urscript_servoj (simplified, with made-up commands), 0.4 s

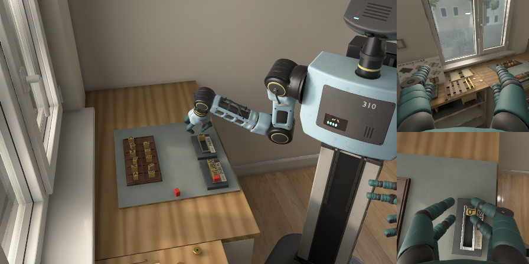R joints -22 -3 74 125 -4 -101 147, 23 -593 93, -32 -37 -88, -77 63 1, 27, tips 19 -22 131, 19 22 131, -19 22 131, -19 -22 131. L joints -4 19 22 139 -86 75 -136, 405 153 378, 47 -88 -7, -88 -46 -15, 112, tips 19 66 131, 19 -66 131, -19 -66 131, -19 66 131. Torso joints 703. Base. Camera 1164 156 1039, -68 -44 -58, -54 84 0
right: servoj([-0.3894, -0.0456, 1.2957, 2.1863, -0.0741, -1.7687, 2.5741])
right: rq_move(192)
right: set_thumb([0.019, -0.022, 0.131])
right: set_index([0.019, 0.022, 0.131])
right: set_middle([-0.019, 0.022, 0.131])
right: set_ring([-0.019, -0.022, 0.131])
left: servoj([-0.0686, 0.3247, 0.3838, 2.4183, -1.5015, 1.3006, -2.3689])
left: rq_move(0)
left: set_thumb([0.019, 0.066, 0.131])
left: set_index([0.019, -0.066, 0.131])
left: set_middle([-0.019, -0.066, 0.131])
left: set_ring([-0.019, 0.066, 0.131])
set_torso([0.703])
set_base([0.000, 0.000, 0.0000])

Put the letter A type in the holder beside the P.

right: servoj([-0.3180, 0.2373, 1.1156, 2.0090, 0.1505, -1.7826, 2.2621])
right: set_index([0.019, 0.023, 0.132])
set_base([0.000, 0.000, 0.0003])
